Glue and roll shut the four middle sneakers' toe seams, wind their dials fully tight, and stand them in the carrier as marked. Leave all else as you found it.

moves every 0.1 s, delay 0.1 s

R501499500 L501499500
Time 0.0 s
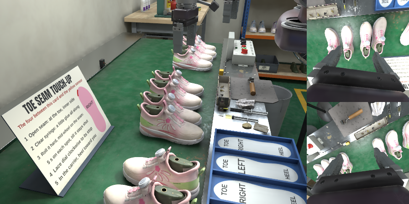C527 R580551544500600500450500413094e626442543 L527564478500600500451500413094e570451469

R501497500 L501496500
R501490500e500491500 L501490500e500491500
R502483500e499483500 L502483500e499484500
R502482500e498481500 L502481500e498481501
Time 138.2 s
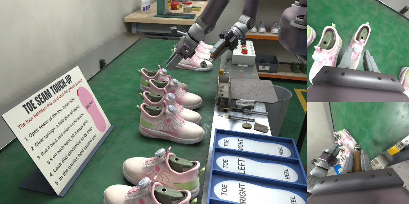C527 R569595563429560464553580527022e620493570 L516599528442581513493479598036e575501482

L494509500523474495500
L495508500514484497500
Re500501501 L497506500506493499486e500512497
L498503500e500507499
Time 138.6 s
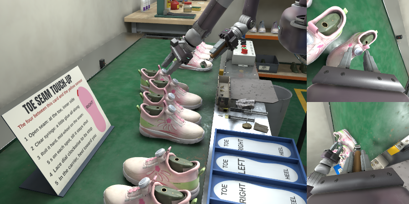C527 R569595563429560464553580527022e620493570 L514603528443580516461456581036e575507479

Le500502500
L501500497500501500493
L501500497499501500500
L500500498490513503500
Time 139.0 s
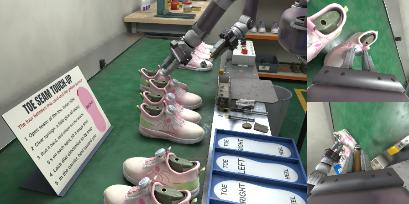C527 R569595563429560464553580527022e620493570 L514604529442580517461455580027e575507479

L500500498477531506504
L500500498468542508500
L500500498466545509500
L500499498466545510500
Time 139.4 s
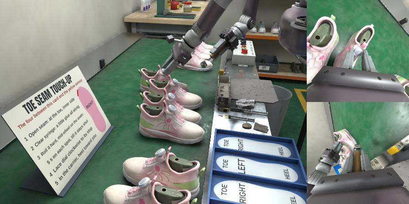C527 R569595563429560464553580527022e620493570 L514604528443580516506484599027e573504483

L500499499467545509500
L500499499467545509500
L500499499467545509500
L500499500476532507500
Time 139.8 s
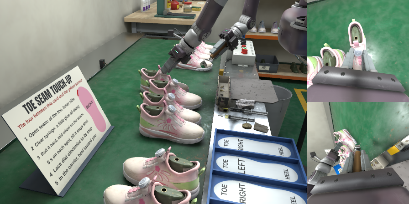C527 R569595563429560464553580527022e620493570 L514604528443580516565532569027e570500486

L500499500490514503510
L500499500498503501509
L500500499501499500500
L501499498510486497500
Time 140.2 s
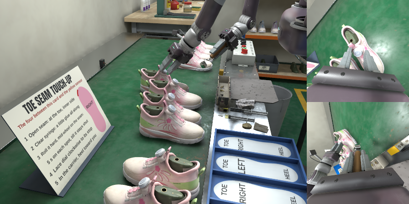C527 R569595563429560464553580527022e620493570 L513604529443580516576544548036e570500487

L501499498523469494500
L501499499532458492500
L501499498534455491500
L501499498534455490500
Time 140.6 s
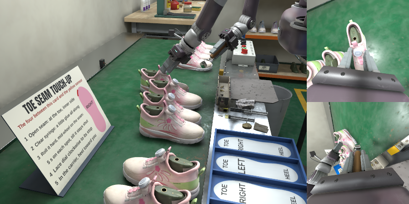C527 R569595563429560464553580527022e620493570 L514604528442580517546515587036e572502484

L500499499533455490500
L500499499533455491500
L501500498533455491486
L501499498524468494500
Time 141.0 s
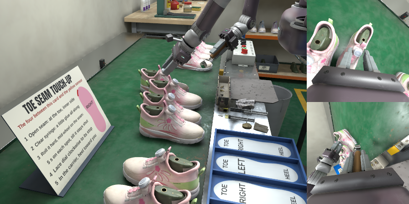C527 R569595563429560464553580527022e620493570 L513604528443580517481467592036e574506480

L501499498510486497500
hold
L501499498500500500493
L501499498490513503500e500500501
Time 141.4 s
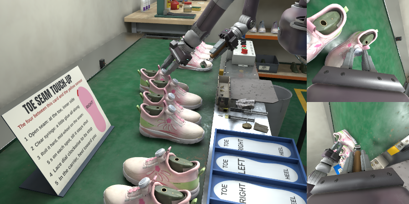C527 R569595563429560464553580527022e620493570 L513604529443580516461456581027e575507480

L501499498477531507504
L501499498469543509500
L500499498466546509500
L500498498466546510500
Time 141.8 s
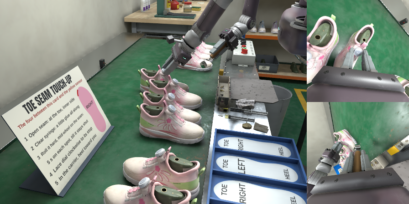C527 R569595563429560464553580527022e620493570 L514604528443580517507484598027e573504482

L500498499467545510500
L500498500467545510500
L500498500467544510500
L500498500477532507500
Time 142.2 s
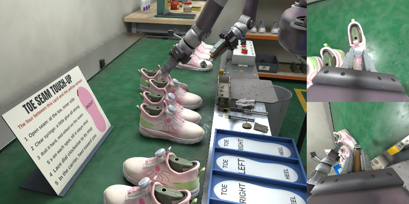C527 R569595563429560464553580527022e620493570 L514604528443580516565532569027e570500486

L500499499490514503510
L501499499498503501509
hold
hold
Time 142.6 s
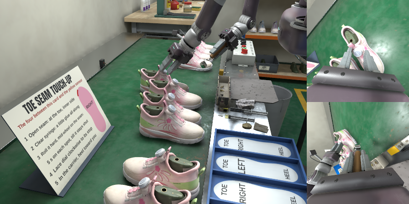C527 R569595563429560464553580527022e620493570 L514604528442580516576545548036e570500487

L500499499501499500500
L500499498510487497500
L500499498523469493500
L501499498531458491500
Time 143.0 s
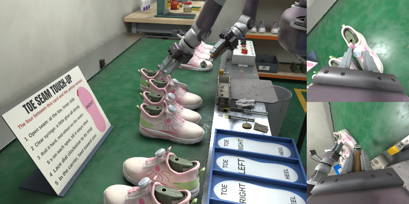C527 R569595563429560464553580527022e620493570 L513604528443580516570537562036e570501486

L501499499534455491500
L501500498534454491500
L501499498533454491500
L501499498533455490500
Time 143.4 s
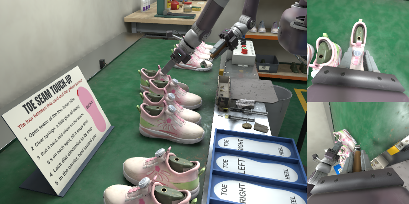C527 R569595563429560464553580527022e620493570 L513604528442580516514490598036e573504482

L501500499533456491486
L500499499524468494500
L501499498510486497500
L501499498502497499500
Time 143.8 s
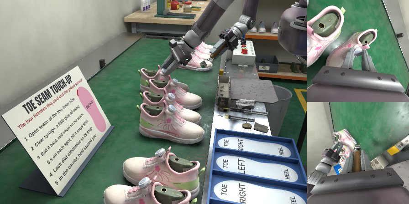C527 R569595563429560464553580527022e620493570 L513604529442580516461456581027e575507480

L501499498500501500500
L501499498490514503493
L501499498477531507504
L501499498469542509500
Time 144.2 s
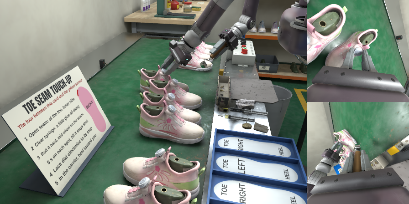C527 R569595563429560464553580527022e620493570 L514604528443580517473463589027e574506481

L500498499467545509500
L500498499466545510500
L500498500466546510500
L500498500467545510500
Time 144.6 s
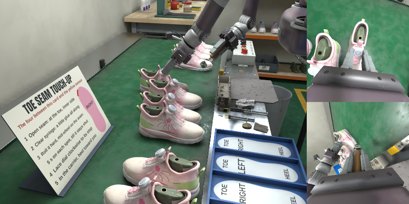C527 R569595563429560464553580527022e620493570 L514604528442580516539510592027e571502485

L500499500468545509500
L501499499477532506500
L501499499490515503510
L501499499498503501509
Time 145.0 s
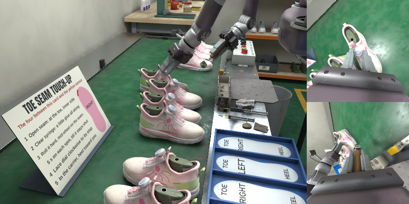C527 R569595563429560464553580527022e620493570 L513604528443580516575544549027e570499487

hold
hold
L500499498500500500500
hold
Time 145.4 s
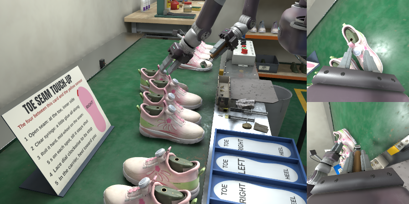C527 R569595563429560464553580527022e620493570 L514604528442580516575544548036e570499487

hold
L501499499
hold
hold
